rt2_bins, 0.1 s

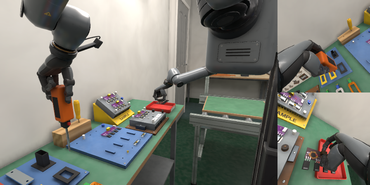R 495 -347 78, -1 2 -100, 97 -24 -1, 1, tips 17 33 107, 25 56 109, 6 45 64, -13 42 57. L 484 389 289, -3 -2 -100, -100 -9 3, 35, tips 14 -21 123, 26 -71 125, 6 -73 124, -14 -43 57. Base. Camera 38 665 414, 51 -82 -24, -85 -52 -2

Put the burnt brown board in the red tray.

0 130 110 125 128 128 128 255 128 128 128 128 128 128 128 128 128 128 128 128 128 128 128 128 128 128 202 128 128 128 128 128 128 128 128 128 128 128 128 128 128 128
